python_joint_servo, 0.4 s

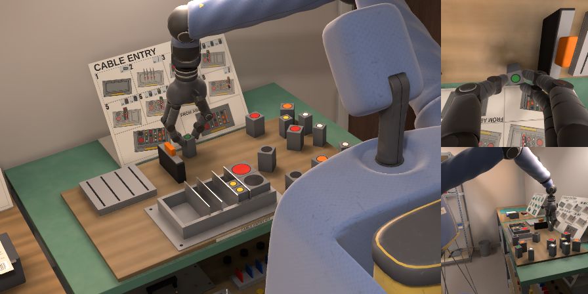R joints 115 11 -125 77 -61 29 69, 926 -6 958, 5 6 -100, 2 100 6, 24, tips 0 -23 177, 15 24 178, -15 22 178. Torso joints 618. Camera -682 598 1972, 78 -34 -53, -44 -90 -7
arm.servo_j([2.005, 0.184, -2.187, 1.337, -1.060, 0.504, 1.199])
arm.gripper.move(0.024)
arm.move_thumb(0.000, -0.023, 0.177)
arm.move_index(0.015, 0.024, 0.178)
arm.move_middle(-0.015, 0.022, 0.178)
torso.move(0.618)

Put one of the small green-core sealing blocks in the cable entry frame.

arm.servo_j([2.007, 0.185, -2.186, 1.336, -1.063, 0.506, 1.197])
arm.gripper.move(0.003)
arm.move_thumb(0.000, -0.011, 0.172)
arm.move_index(0.015, 0.013, 0.175)
arm.move_middle(-0.015, 0.014, 0.176)
